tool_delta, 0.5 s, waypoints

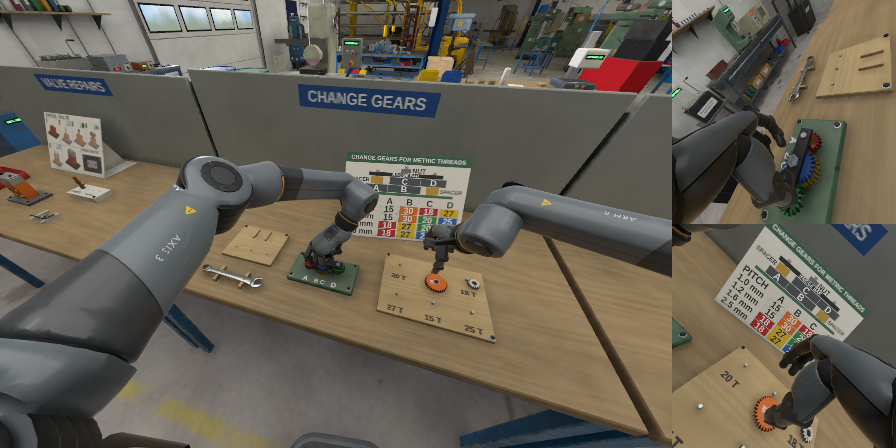R 259 463 384, 0 100 1, 12 -1 99, 60, tips 17 8 124, 27 85 124, 6 84 125, -13 40 66. L -33 527 427, 0 100 1, 85 -1 52, 19, tips 17 -22 108, 26 -72 109, 6 -44 74, -13 -40 66. Base. Head 7 42. Camera 602, 0 67 74, 100 0 0

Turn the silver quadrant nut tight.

R500500500500500500501t500500500i500500500m500500500r500500499 L508503498499501507498t500501500i500503500m500500501r500500500 B500500500 E501500
